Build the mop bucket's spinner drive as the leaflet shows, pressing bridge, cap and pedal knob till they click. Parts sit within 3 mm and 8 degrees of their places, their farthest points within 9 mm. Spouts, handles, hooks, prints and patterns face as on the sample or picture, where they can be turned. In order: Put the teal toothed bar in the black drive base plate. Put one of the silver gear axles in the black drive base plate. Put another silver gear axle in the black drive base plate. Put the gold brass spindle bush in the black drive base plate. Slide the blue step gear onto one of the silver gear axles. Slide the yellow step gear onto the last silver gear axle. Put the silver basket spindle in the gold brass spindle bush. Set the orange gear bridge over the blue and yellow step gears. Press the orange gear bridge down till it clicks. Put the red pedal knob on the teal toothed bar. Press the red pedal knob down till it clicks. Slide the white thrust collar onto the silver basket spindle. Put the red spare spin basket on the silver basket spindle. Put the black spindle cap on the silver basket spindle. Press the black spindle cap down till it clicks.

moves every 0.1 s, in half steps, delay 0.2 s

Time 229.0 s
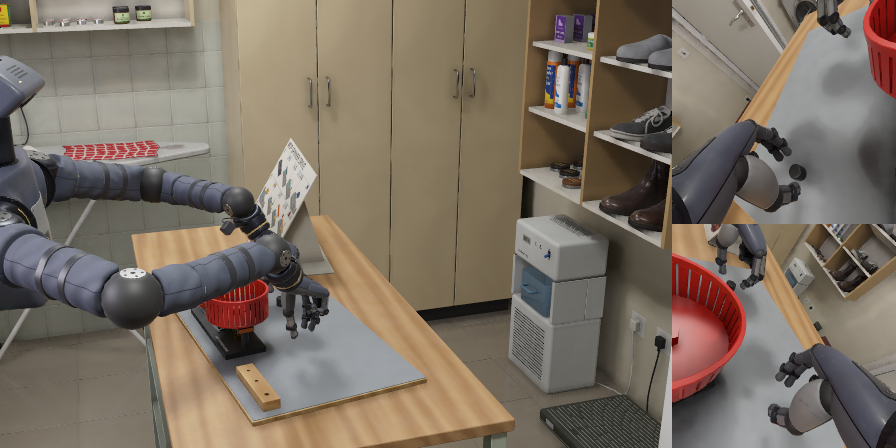C519 R481695635500600500556500583030t515524624i524569625m506570625r490540566l479539560e419642552 L467703700500600500406500533036t515478625i523428625m507428625r490460566l478461559e385657762

L500516500
L500504500500500500500
hold
Lt500495500i500504500m500504500
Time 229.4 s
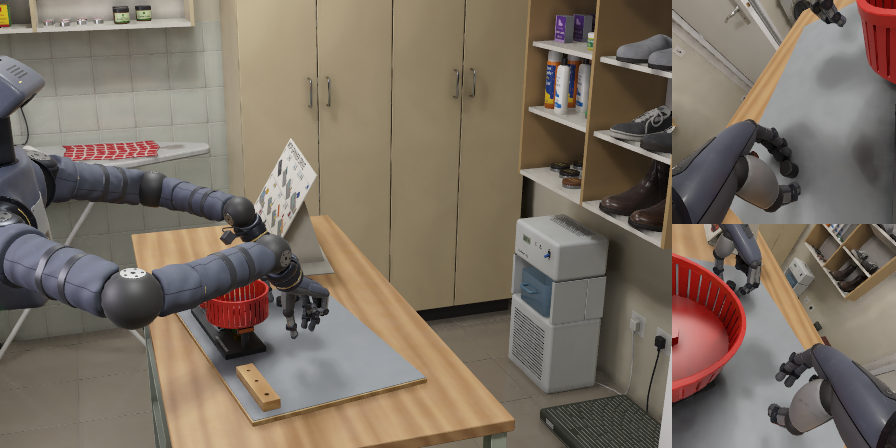C519 R481695635500600500556500583030t515524624i524569625m506570625r490540566l479539560e419642552 L467707700500600499406500534036t515478625i523428625m507428625r490460566l478461559e384659762

Lt500494500i500505500m500505500
L500500500t500494500i500505500m500505500
Lt500494500i500505500m500505500
Lt500495500i500505500m500505500
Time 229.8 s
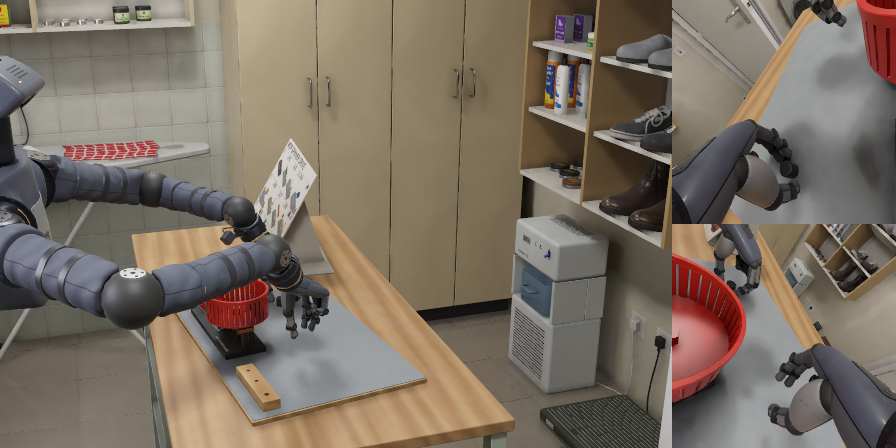C519 R481695635500600500556500583030t515524624i524569625m506570625r490540566l479539560e419642552 L467707700500600500406500533027t515474625i523432626m507431625r490460566l478461559e384659762

Lt500495500i500505500m500505500
Lt500495500i500506500m500505500
Lt500499500i500501500m500505500
Lt501495498i500502499m499502499
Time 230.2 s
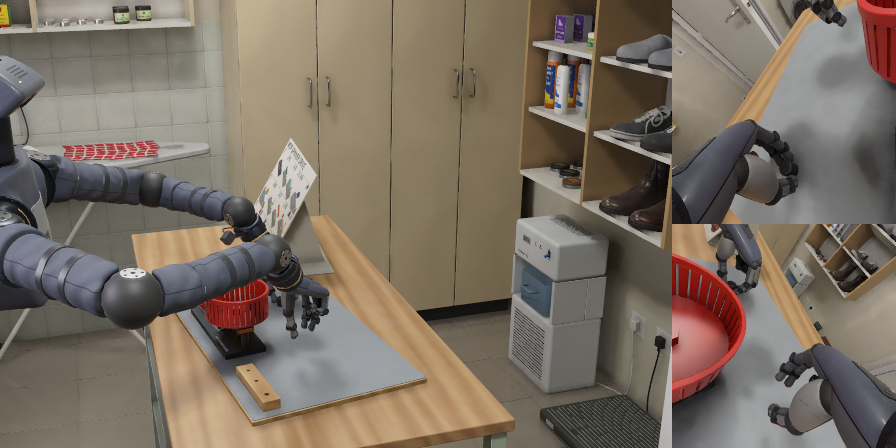C519 R481695635500600500556500583030t515524624i524569625m506570625r490540566l479539560e419642552 L467707700500600500406500533017t515469625i523437626m507437626r490460566l478461559e384659762

Lt501489496i499504498m499503498r500500498l501500498
Lt502483495i499507498m499505497r500500497
Li499507498m500506497l501499497
Lt501486496r500500497
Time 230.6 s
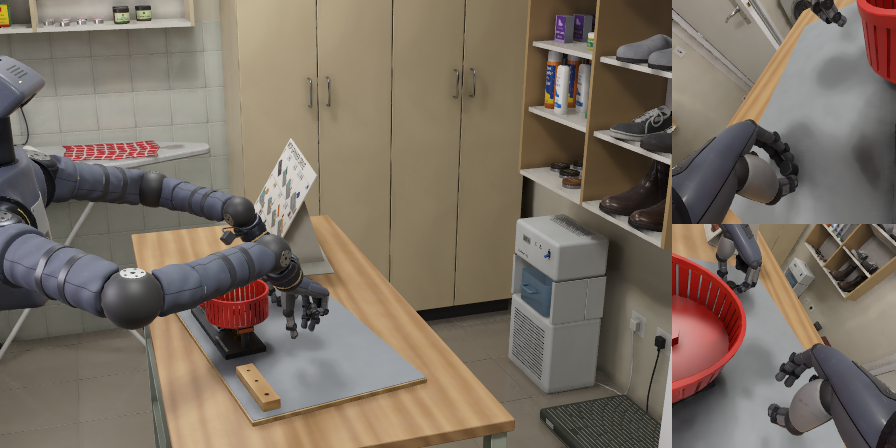C519 R481695635500600500556500583030t515524624i524569625m506570625r490540566l479539560e419642552 L467707700500600500406500533015t515468624i523438625m506438625r490460565l479461558e384659762

Li499508497m500507497r500500497l500500498
Ll500500498
Lr500500497l500500498
hold
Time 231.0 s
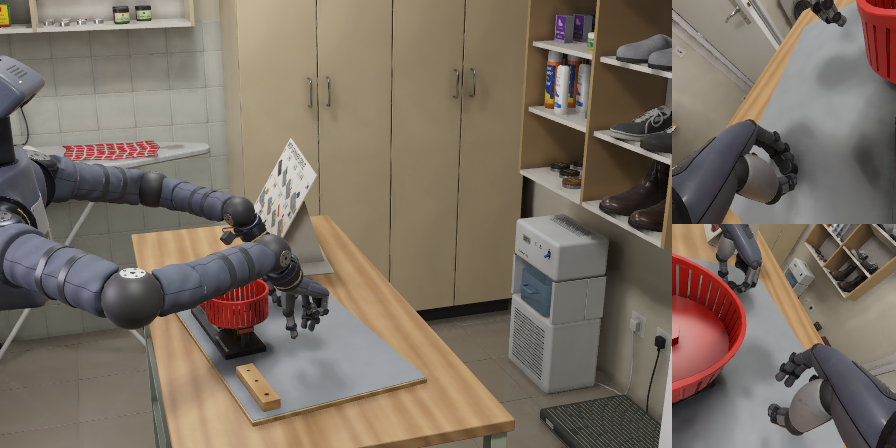C519 R481695635500600500556500583030t515524624i524569625m506570625r490540566l479539560e419642552 L467707700500600500406500533014t515467624i524438625m506438625r490460561l479460555e384659762

L500496500i499507498r500499497l500499498
L500480500
L500462498
L498444496r499499499l500499498
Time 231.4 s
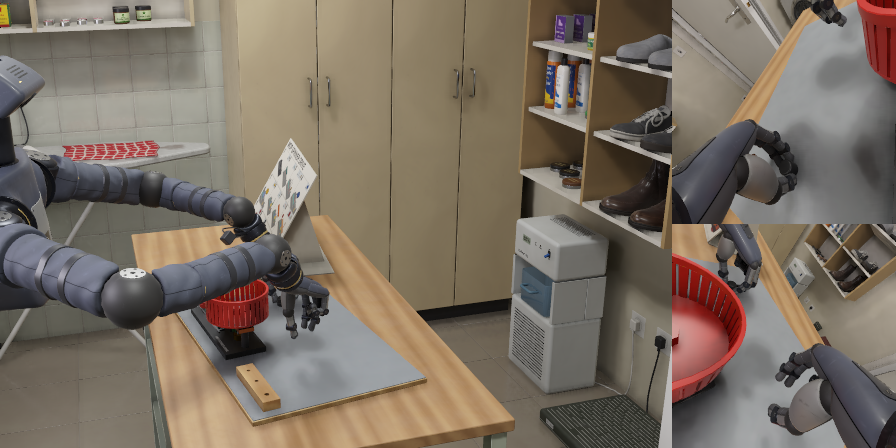C519 R481695635500600500556500583030t515524624i524569625m506570625r490540566l479539560e419642552 L467706700500600500406500533014t515467624i524438625m506438625r491459558l479459553e384658762

L495434492e510466503
L491430481e514462499
L488432469r500499499
L480434446
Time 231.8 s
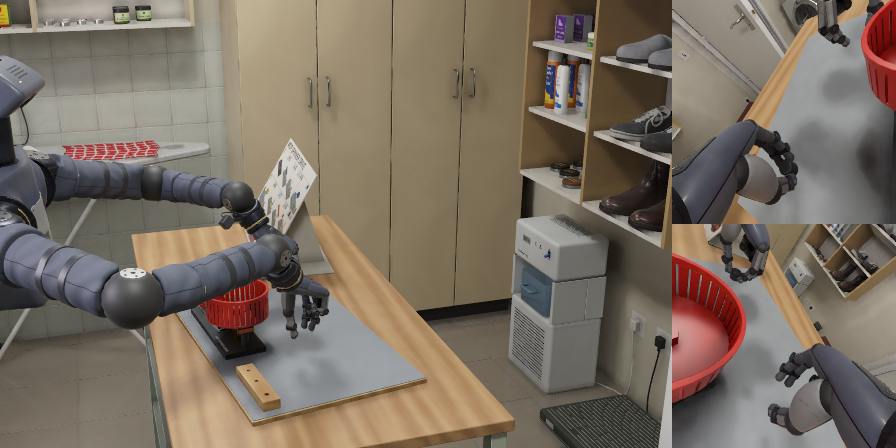C519 R481695635500600500556500583030t515524624i524569625m506570625r490540566l479539560e419642552 L467694698500600500406500533014t515467624i524438625m506438625r490458557l478458551e386652763

L471436428
L464444415
L463452407
L463456405
